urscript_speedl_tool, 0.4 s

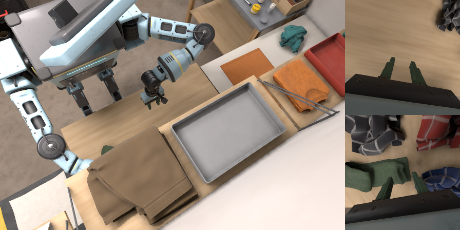R -113 1183 77, -7 99 11, 53 13 -84, 52. L 16 1106 472, 9 99 -15, -84 0 -54, 40. Base. Camera 1988, 10 93 35, 99 -10 0

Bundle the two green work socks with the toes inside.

speedl(in_tool([0.001, 0.004, 0.029, 0.01, 0.00, 0.00]), a=5) # right
rq_move(139) # right
speedl(in_tool([0.000, 0.000, 0.000, 0.00, 0.00, 0.00]), a=5) # left
rq_move(161) # left
set_base([0.000, 0.000, 0.000])
